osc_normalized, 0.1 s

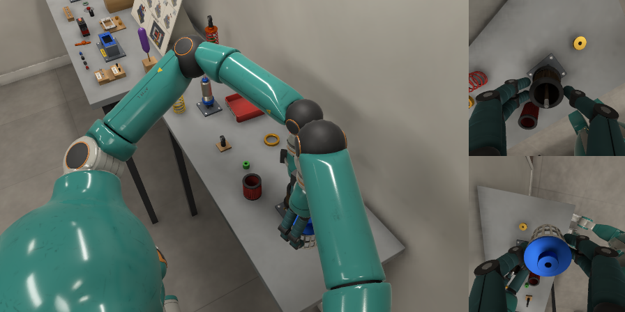R 462 -81 185, 0 0 -100, -93 -37 0, 50, tips 0 -34 145, 12 33 146, -12 34 147. L 515 59 99, 0 0 -100, -55 -83 0, 51, tips 0 34 146, 12 -33 147, -12 -33 147. Base. Camera 240 -401 826, 18 64 -75, 94 -34 -7

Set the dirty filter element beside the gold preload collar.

[0.000, 0.000, 0.000, 0.000, 0.000, 0.000, 0.44, 0.000, 0.000, 0.000, 0.000, 0.000, 0.000, 0.000, 0.000, 0.000, 0.000, 0.000, 0.000, 0.000, 0.000, 0.000, 0.36, 0.000, -0.012, 0.000, 0.000, 0.011, 0.000, 0.000, 0.011, 0.000, 0.000, 0.000, 0.000]
